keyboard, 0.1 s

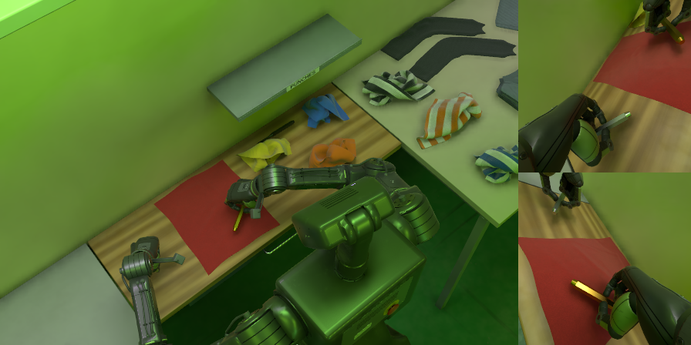R -132 1603 926, 1 100 -1, -94 1 34, 3, tips 17 33 107, 18 57 108, 6 45 63, -10 42 56, -22 42 51. L -371 1599 765, 0 100 1, 12 1 -99, 2, tips 18 -34 107, 19 -57 108, 6 -45 62, -10 -43 56, -22 -42 51. Base. Camera 2433, -4 83 55, 100 5 0

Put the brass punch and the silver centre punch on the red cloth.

R> a5 f1 s4 e2 x3 L> d1 s2 q2 x2
